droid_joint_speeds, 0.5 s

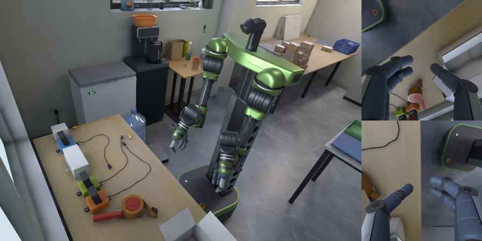R joints -44 26 111 -19 -100 -161, 479 121 1020, 0 0 -100, -97 -26 0, 30, tips 0 -24 145, 12 23 147, -12 23 147. L joints 23 12 138 -25 -107 -158, 431 426 1044, 12 6 -99, 49 86 12, 30, tips 0 24 145, 12 -23 147, -12 -23 147. Torso joints 594. Base. Camera 997 871 1906, -45 -66 -60, -87 47 13

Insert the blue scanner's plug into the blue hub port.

[-0.01, 0.00, 0.00, -0.01, 0.00, 0.00, 0.76, 0.000, 0.000, 0.000, 0.000, 0.000, 0.000, 0.000, 0.000, 0.000, 0.01, 0.00, 0.01, 0.01, 0.00, 0.00, 0.76, 0.000, 0.000, 0.000, 0.000, 0.000, 0.000, 0.000, 0.000, 0.000, 0.000, 0.172, -0.131, -0.049]
